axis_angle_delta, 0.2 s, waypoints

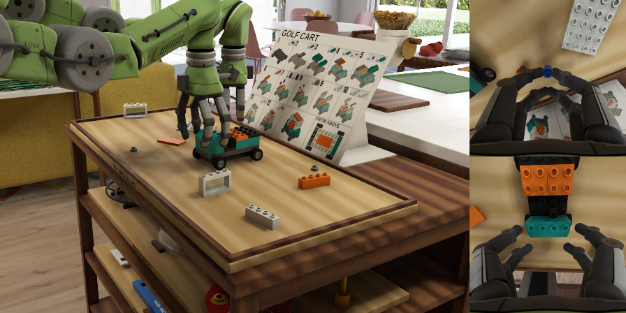R 476 -44 83, 0 0 -100, 7 -100 0, 84, tips 18 -48 146, 18 51 146, -18 35 146, -18 -35 146. L 645 106 62, 0 0 -100, 49 87 0, 9, tips 18 12 145, 18 -13 146, -18 -4 146, -18 6 145. Base. Camera -14 -950 404, 50 80 -34, 85 -53 1

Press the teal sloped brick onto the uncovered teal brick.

right position: 0.2 -0.3 1.6; rotation: -0.02 -0.02 -1.00 0.4; gripper: 7.9; thumb: 0.0 0.3 0.0; index: 0.0 -0.3 0.0; middle: 0.0 0.9 0.0; ring: 0.0 -0.9 0.0
left position: 0.1 0.0 -0.1; rotation: -0.14 0.05 -0.99 0.8; gripper: 0.0; thumb: 0.0 -2.7 -1.6; index: 0.0 3.9 -2.6; middle: 0.0 3.9 -3.2; ring: 0.0 -3.8 -2.9
base: 0.0 0.0 0.0
